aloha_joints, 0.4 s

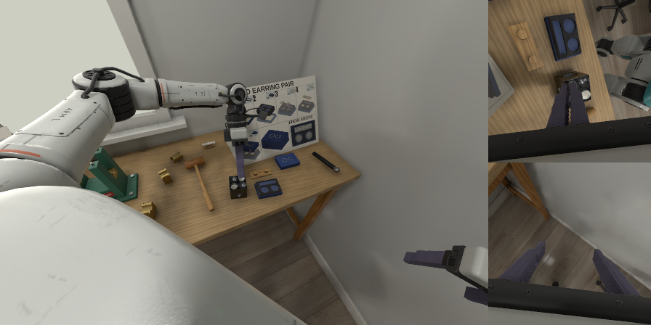R joints 71 74 -77 135 -117 83 71, 402 -298 102, 34 -5 -94, -16 -99 0, 94. L joints 89 45 -102 78 -64 87 -22, 451 231 75, -34 -27 -90, -71 -55 43, 5. Torso joints 406. Base. Head 30 47. Camera 139 40 524, 59 34 -73, 50 -87 0
[1.552, 0.781, -1.775, 1.366, -1.113, 1.512, -0.390, 0.04, 1.236, 1.295, -1.352, 2.354, -2.034, 1.441, 1.231, 0.73, 0.406, 0.000, 0.000, 0.000, 0.519, 0.821]

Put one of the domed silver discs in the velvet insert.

[1.550, 0.779, -1.775, 1.362, -1.112, 1.512, -0.393, 0.01, 1.237, 1.294, -1.351, 2.353, -2.033, 1.442, 1.231, 0.73, 0.405, 0.000, 0.000, 0.000, 0.517, 0.821]
